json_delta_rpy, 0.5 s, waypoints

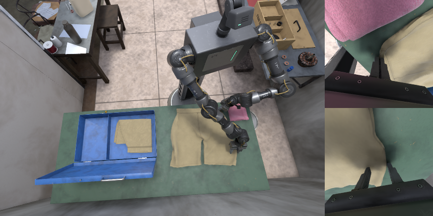R 665 26 17, 42 -11 -90, 25 97 0, 47. L 309 56 34, -7 -29 -95, 64 -74 18, 2. Base. Camera 605 -498 1333, -33 8 -94, 31 95 -3

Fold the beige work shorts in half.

{"right": {"position": {"x": -5.1, "y": -19.6, "z": -3.1}, "rotation": {"roll": 0.1, "pitch": 0.1, "yaw": 0.0}, "grip": 0.14}, "left": {"position": {"x": 0.5, "y": 0.1, "z": -0.1}, "rotation": {"roll": 0.0, "pitch": 0.1, "yaw": -0.1}, "grip": 0.00}}
